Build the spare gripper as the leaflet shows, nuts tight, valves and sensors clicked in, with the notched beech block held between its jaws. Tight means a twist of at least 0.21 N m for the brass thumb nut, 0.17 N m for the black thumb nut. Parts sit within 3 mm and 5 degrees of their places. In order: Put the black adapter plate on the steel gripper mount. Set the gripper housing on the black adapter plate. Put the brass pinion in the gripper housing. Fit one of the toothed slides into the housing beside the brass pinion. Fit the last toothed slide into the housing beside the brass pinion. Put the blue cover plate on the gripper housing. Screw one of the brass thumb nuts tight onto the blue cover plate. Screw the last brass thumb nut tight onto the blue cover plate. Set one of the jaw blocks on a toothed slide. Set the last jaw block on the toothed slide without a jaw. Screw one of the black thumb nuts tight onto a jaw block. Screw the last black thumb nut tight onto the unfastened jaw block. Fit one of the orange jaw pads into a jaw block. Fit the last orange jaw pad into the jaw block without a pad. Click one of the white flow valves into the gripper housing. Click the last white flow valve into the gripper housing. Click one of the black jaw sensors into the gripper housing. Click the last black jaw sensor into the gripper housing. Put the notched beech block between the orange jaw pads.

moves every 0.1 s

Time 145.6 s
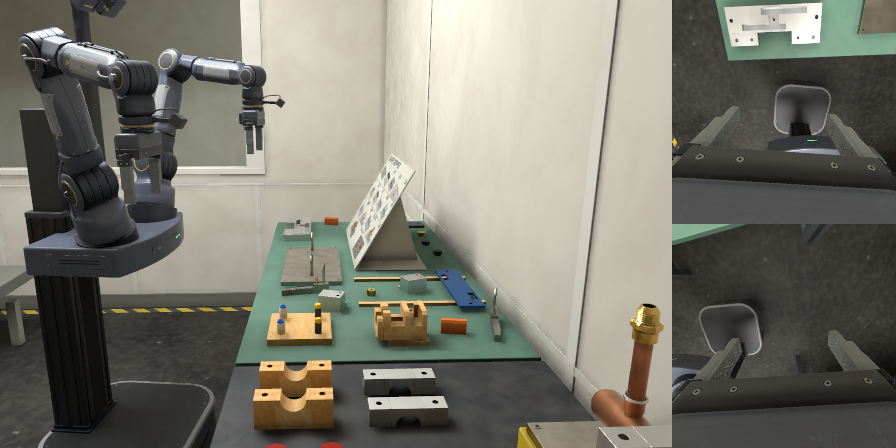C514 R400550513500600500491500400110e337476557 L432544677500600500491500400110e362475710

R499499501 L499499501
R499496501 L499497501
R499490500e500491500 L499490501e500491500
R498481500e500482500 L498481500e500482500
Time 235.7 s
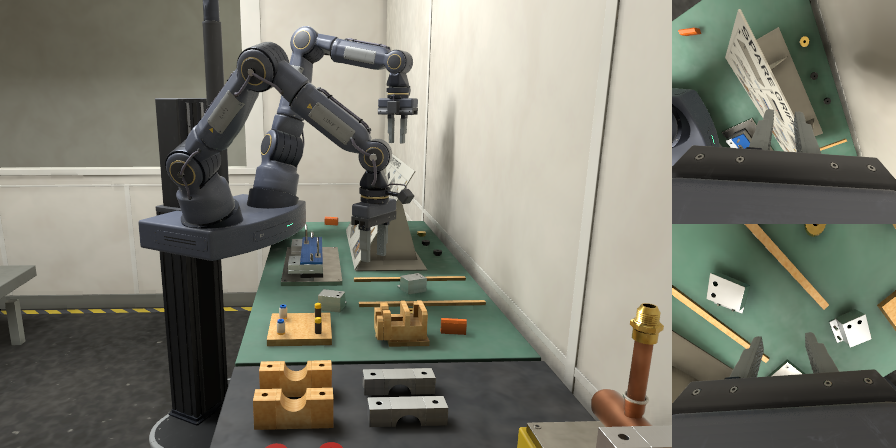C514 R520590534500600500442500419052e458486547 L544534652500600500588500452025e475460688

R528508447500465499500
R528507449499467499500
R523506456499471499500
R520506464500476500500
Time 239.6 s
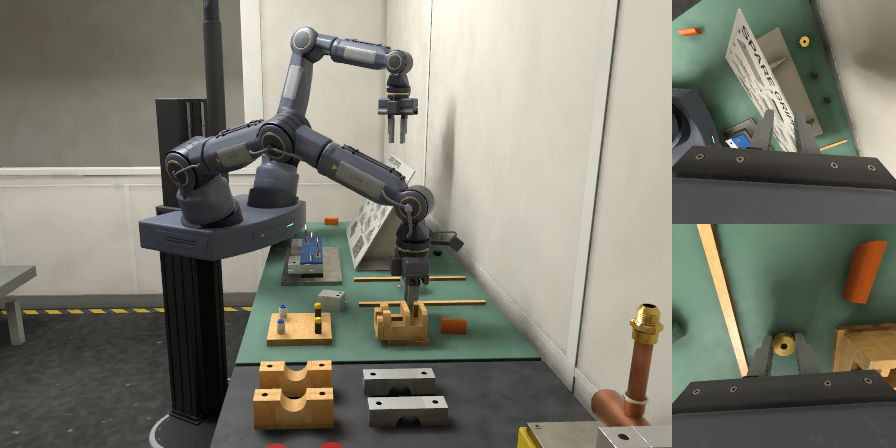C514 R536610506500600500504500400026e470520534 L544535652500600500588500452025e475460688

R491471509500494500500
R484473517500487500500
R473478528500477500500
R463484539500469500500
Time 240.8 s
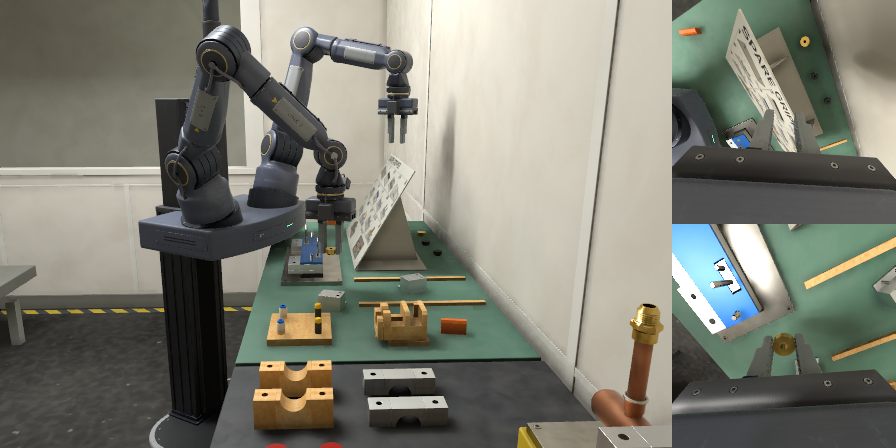C514 R492590552501600499597499475026e438478539 L543534652500600500588500452025e475460687

R464494537501471501500
R471500530500477501500
R482508518500486500500
R492512508500494500500
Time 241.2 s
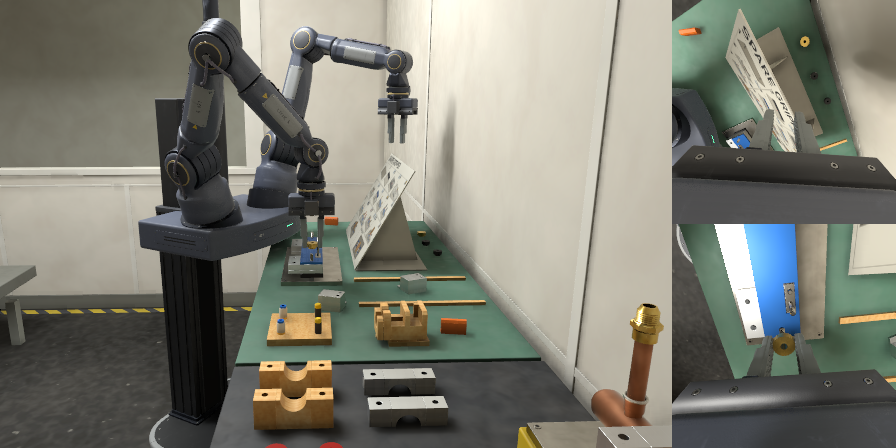C514 R482591562500600500600500502026e434474541 L544534652500600500588500452025e475460687

R497509502
hold
R499500500500500500500
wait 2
R500500500
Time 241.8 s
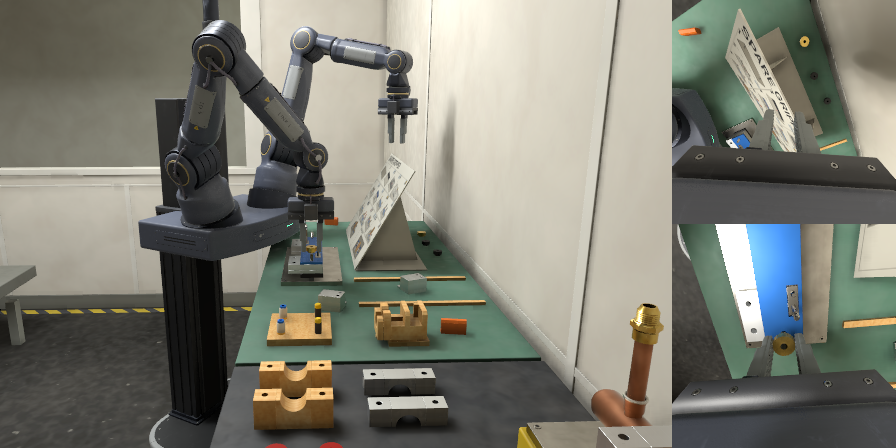C514 R482593562500600500600500503026e435475541 L544534652500600500588500452025e475460687

R499502500
R499504501
R499505501
R500505500
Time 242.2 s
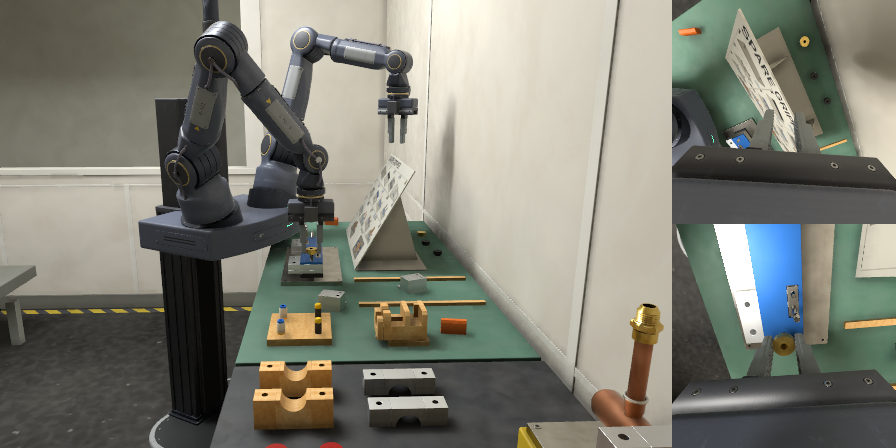C514 R482594562500600500600500503026e437476541 L544534652500600500588500452025e475460687

R499499501
hold
hold
hold
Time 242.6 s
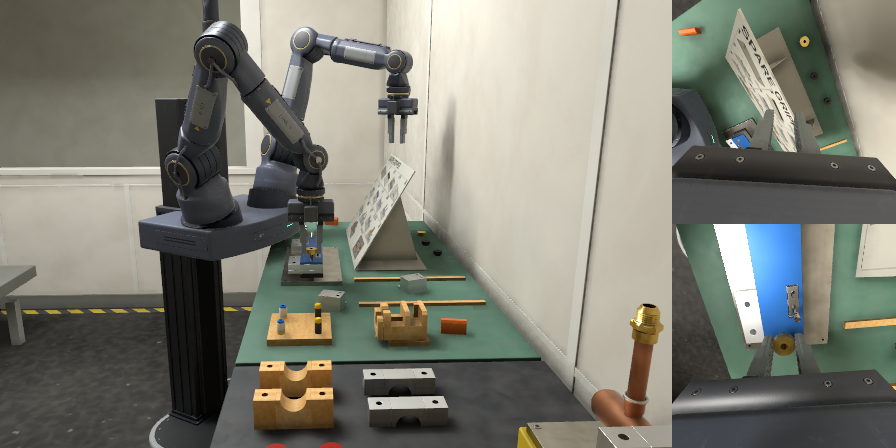C514 R482594562500600500600500503026e436476541 L544534652500600500588500452025e475460687

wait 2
R500499501
R500500500
R501500501501499500500
R500501501
R500501502
R499501502
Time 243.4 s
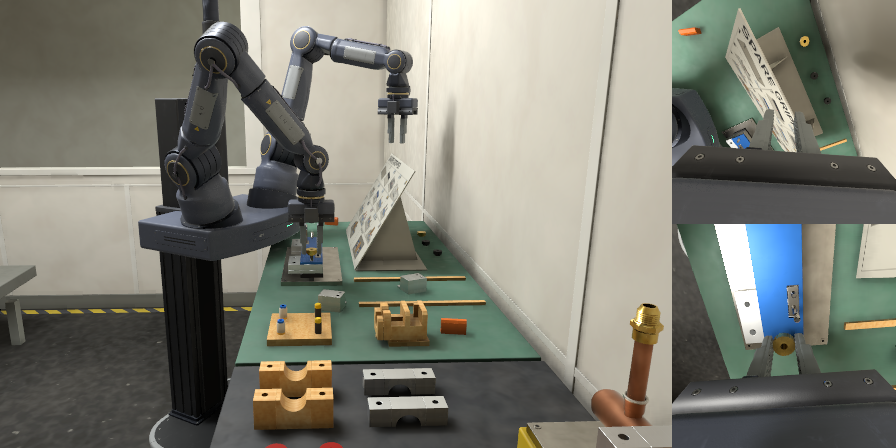C514 R482595562499600500600501504026e437476541 L543534652500600500588500452025e475460687

hold
R498500501
R499500500
hold
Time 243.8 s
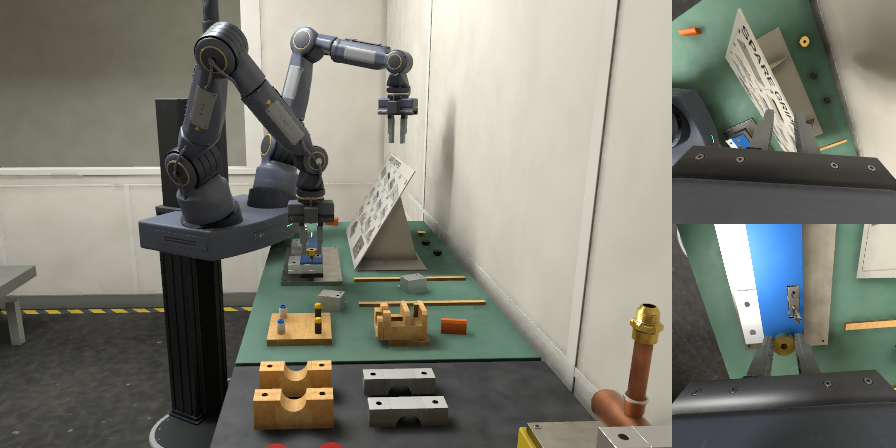C514 R482595562500600500600500504026e437476540 L544534652500600500588500452025e475460687

R500501500
hold
R500501501
hold
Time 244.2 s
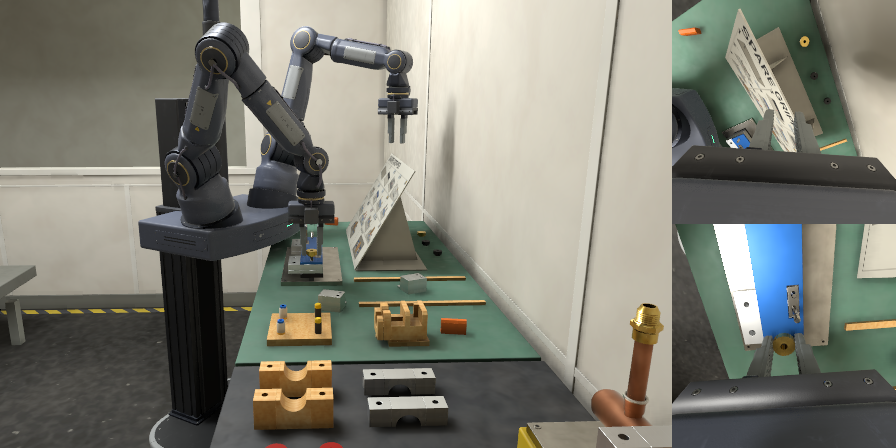C514 R482595562499600500600500504026e437477540 L544534652500600500588500452025e475460687

R499501501
hold
hold
hold
hold
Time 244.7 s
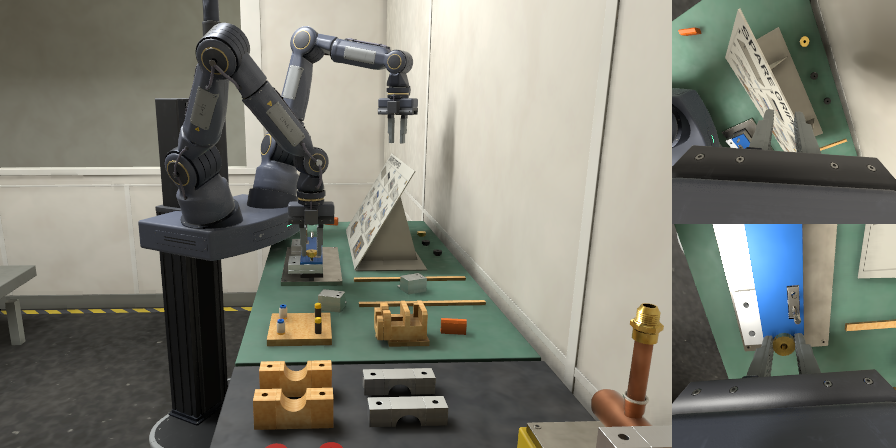C514 R482596562500600500600500504026e437477540 L544534652500600500588500452025e475460687

R499501501
R499503501500501500500
R499504501
R500504501
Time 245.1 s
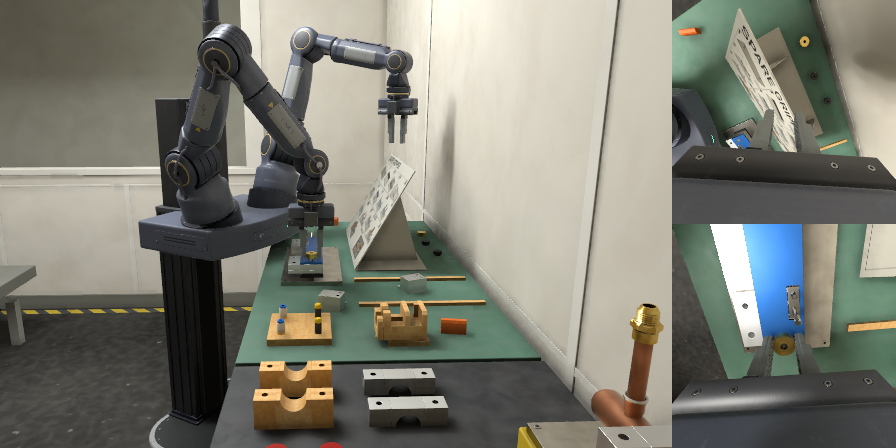C514 R482597562499600500600501503026e438477540 L544534652500600500588500452025e475460687

R500504501
R499499501
hold
hold
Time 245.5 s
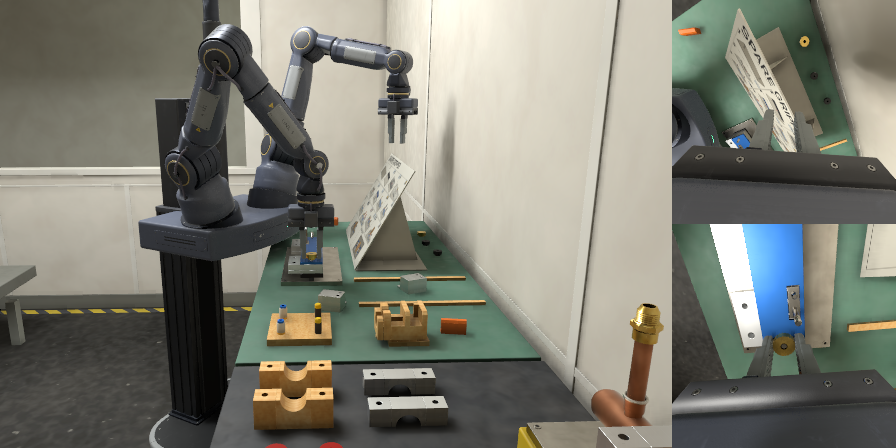C514 R482597562500600500600500503026e439477540 L544535652500600500588500452025e475460687

hold
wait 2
R500499502500522500500
R500500502500545500500
R500500502500558500500
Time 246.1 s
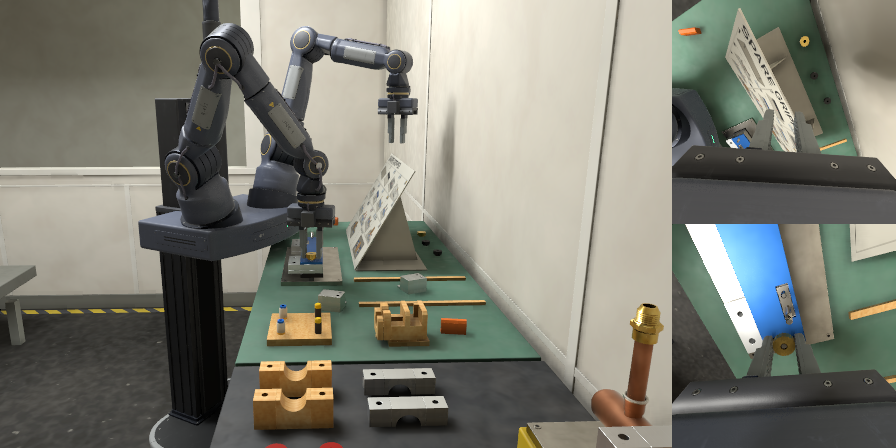C514 R482597562500600500599500484026e439476543 L543534652500600500588500452025e475460687

R499500502500558500500
R499500502500558500500
R499500502500558500500
R499500502500558500500
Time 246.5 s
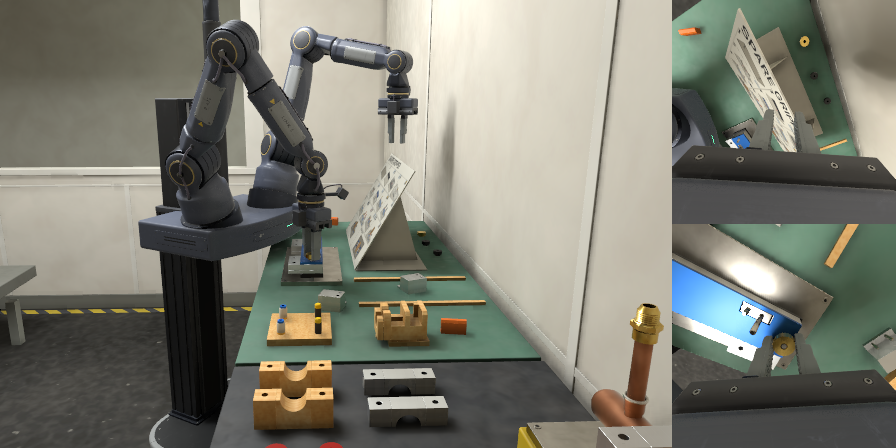C514 R482597562500600500548500412026e441473549 L544534652500600500588500452025e475460687

R499500502500559500500
R499500502500558500500
R499500502500558500500
R499500502500558500500
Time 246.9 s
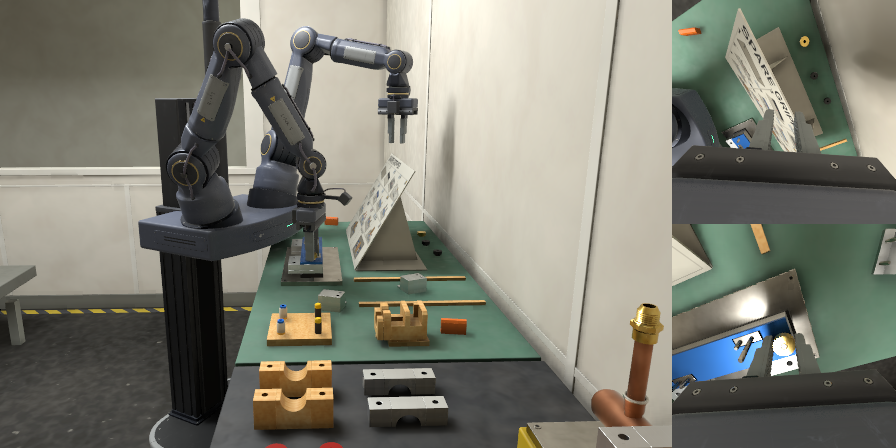C514 R482597562500600500469500405026e444471557 L544534652500600500588500452025e475460687

R499500503500558500500
R499500503500559500500
R499500503500559500500
R499500503500559500500
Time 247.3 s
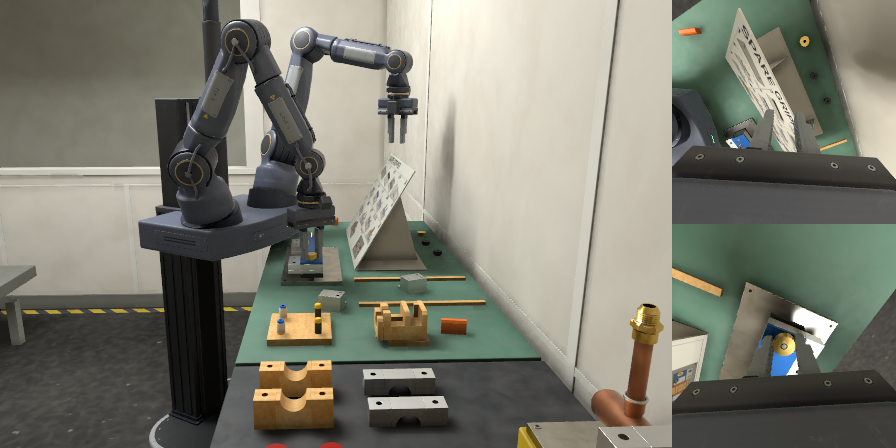C514 R482597562500600500409500458026e446469566 L544534652500600500588500452025e475460687

R499500503500558500500
R499500503500559500500
R499500503501558500500
R500500503501558500500
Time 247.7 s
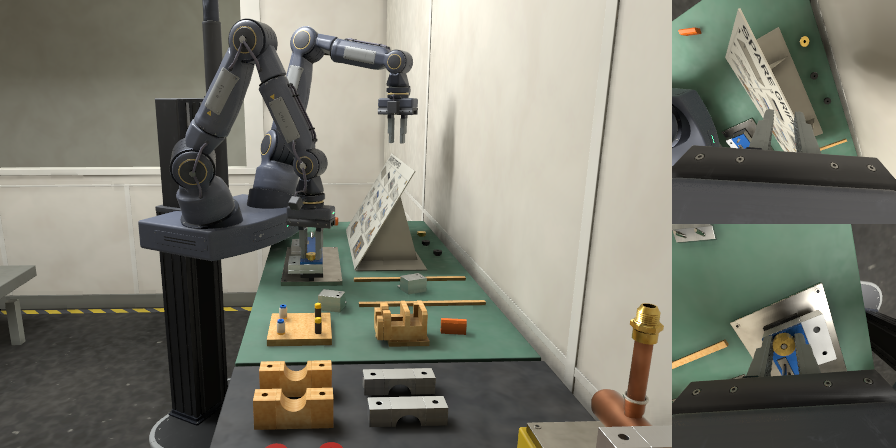C514 R482598562500600500407500538026e449469575 L544534652500600500588500452025e475460687

R500500503500558500500
R500500503500558500500
R500500503500558500500e508504522
R500500503500558500500
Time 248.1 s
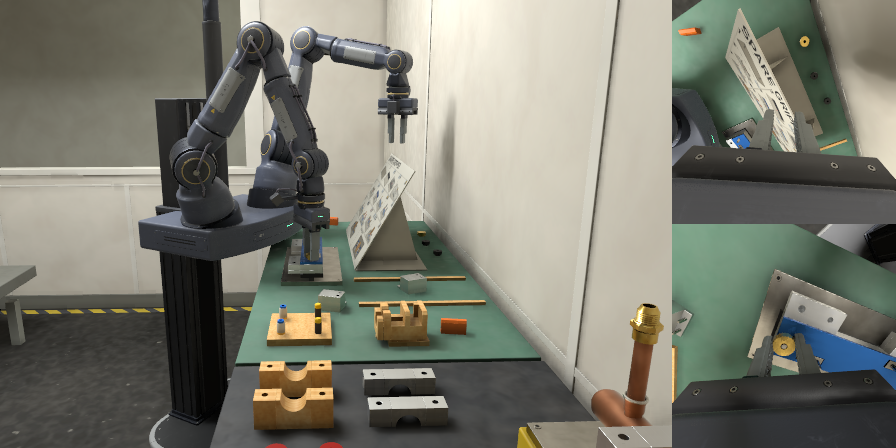C514 R482598562500600500453500589026e452470584 L543534652500600500588500452025e475460687

R500500503500559500500
R500500503500559500500
R500500502500556500500
R500500502500536500500e507508522
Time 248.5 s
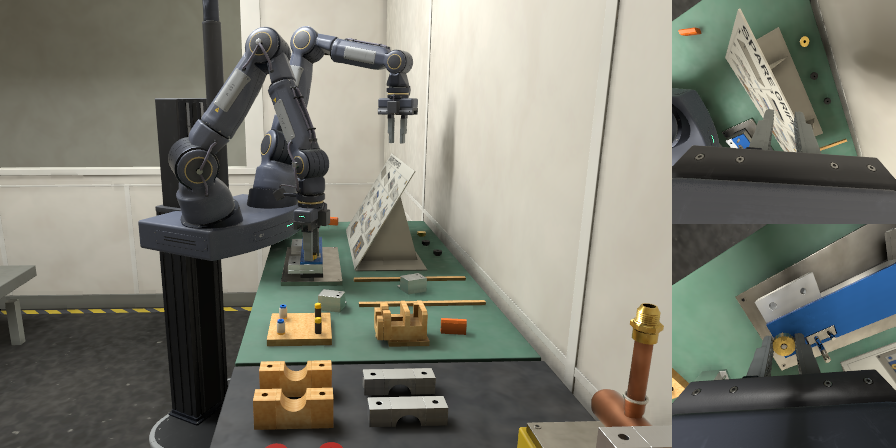C514 R482598562499600500541500591026e455473594 L544534652500600500588500452025e475460687

hold
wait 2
R499499500
hold
hold
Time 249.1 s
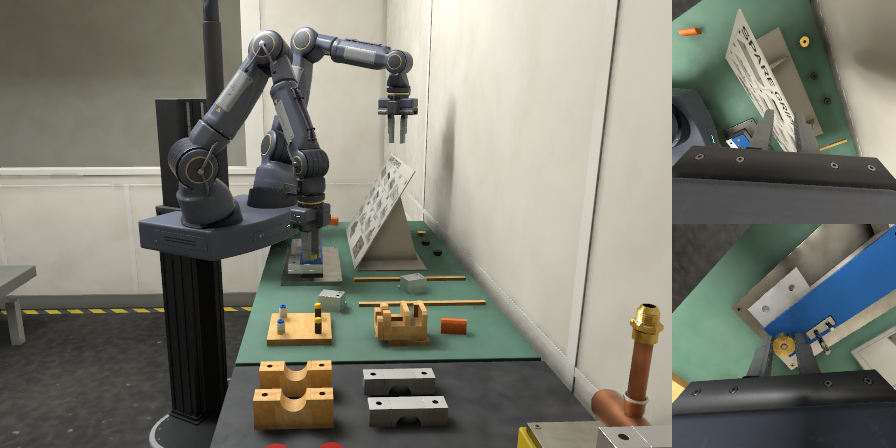C514 R482598562499600500552500585026e456474597 L544535652500600500588500452025e475460687

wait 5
R499499500500500500514
R499499500500500500507
hold
hold
hold
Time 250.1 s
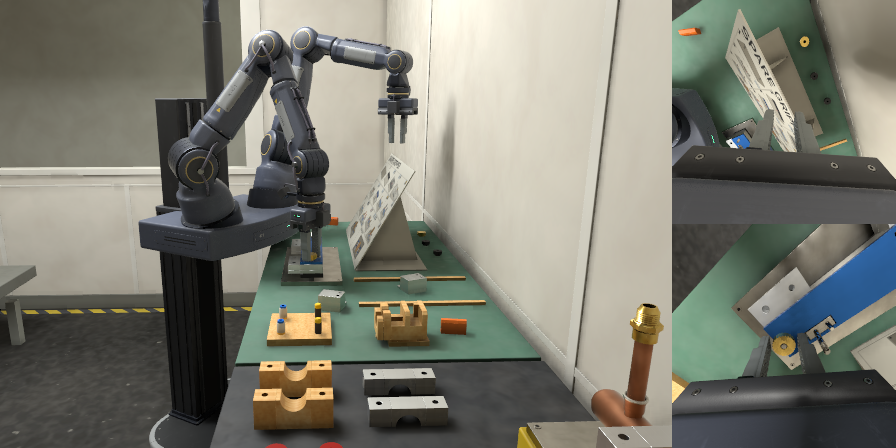C514 R482598562500600500552500585033e456474597 L544534652500600500588500452025e475460687

hold
R499500500500495500500
R499500501500476500500
R500500501500456499500
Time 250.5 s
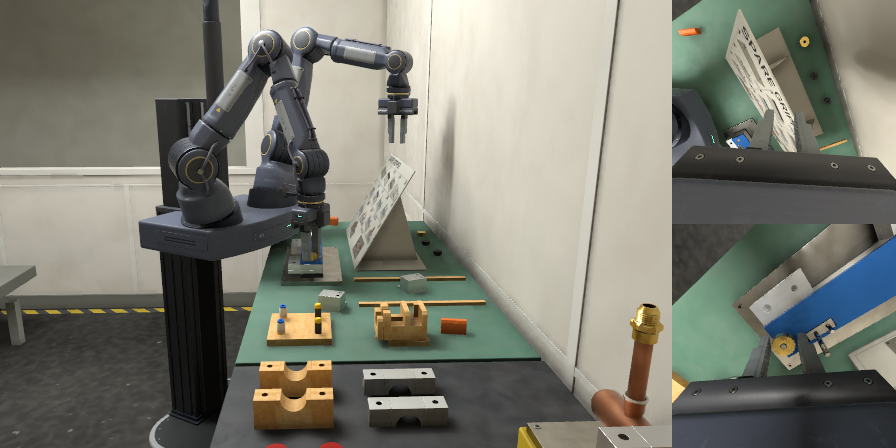C514 R482598562499600500541500591033e455473595 L544535652500600500588500452025e475460687

R500500501500445499500
R499500500500444500500
R499499500500443500500
R499499500500443500500
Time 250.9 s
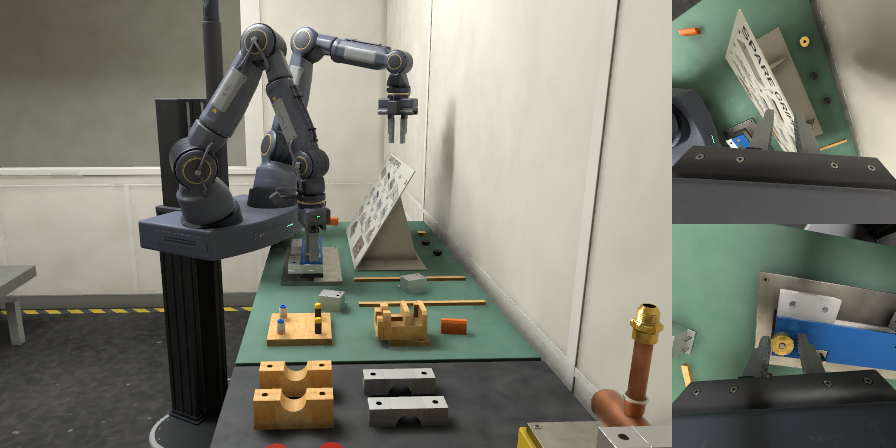C514 R482598562500600500464500593033e452470585 L544535652500600500588500452025e475460687

R499499500501444500500
R499500500501443500500
R499500500500444500500
R499499500500444500500
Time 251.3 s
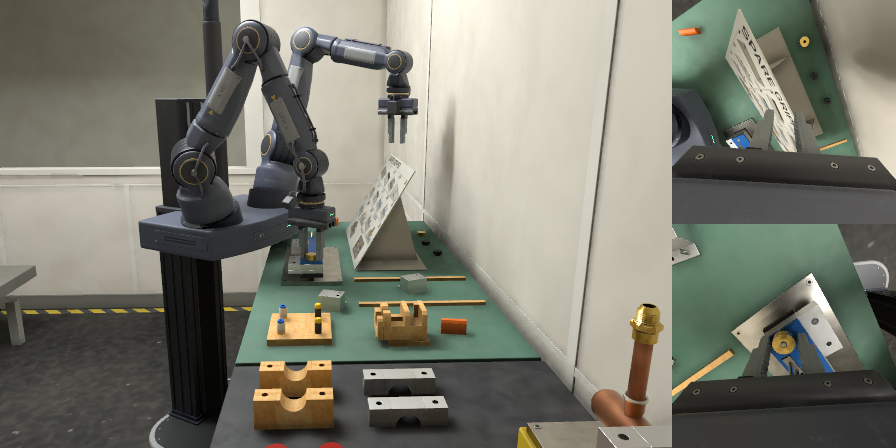C514 R482598562500600500408500538033e450469576 L544535652500600500588500452025e475460687

R499499500500444500500
R499499500501444500500
R499500500501444500500
R499499500500444500500
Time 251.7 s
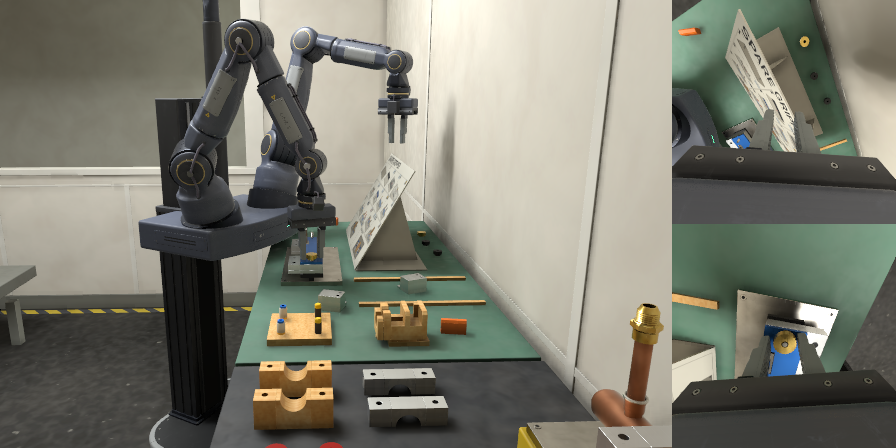C514 R482598562499600500409500459033e447469567 L544535652500600500588500452025e475460687

R499500500500445499500
R499499501500444500500
R499500500500444500500
R499500500500443500500
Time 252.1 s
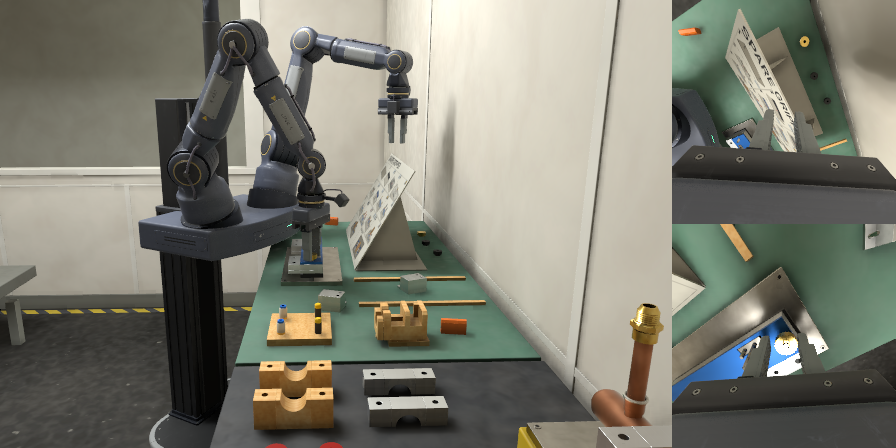C514 R482598562500600500465500406033e445470559 L544534652500600500588500452025e475460687

R498500500501444500500
R499499500501443500500
R499499500500443500500
R499499500500444499500
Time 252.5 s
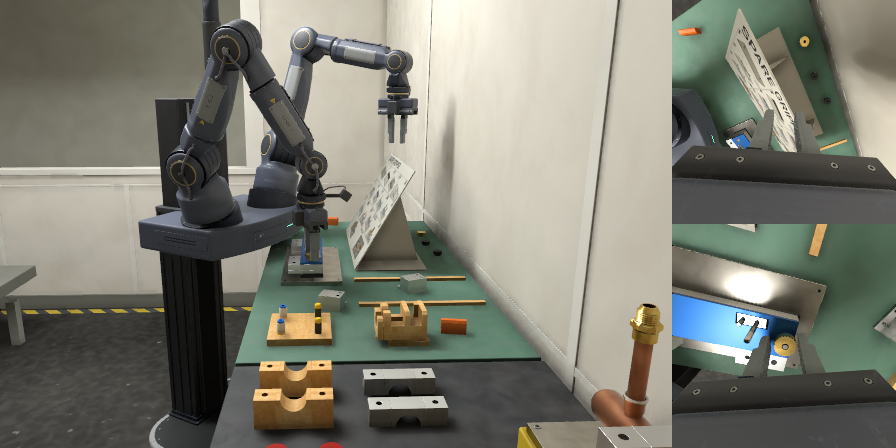C514 R482598562500600500544500410033e442473551 L544534652500600500588500452025e475460687

R499500501500444500500
R499500500500444500500
R499500500500443500500
R499499500500448499500
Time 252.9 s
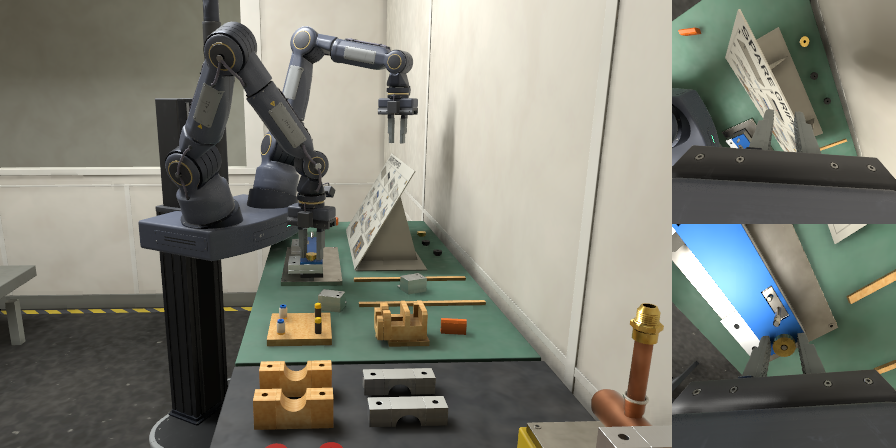C514 R482598562500600500595500469033e440476544 L544535652500600500588500452025e475460687

R499499501500468500500
hold
hold
R499500500500500500467
hold
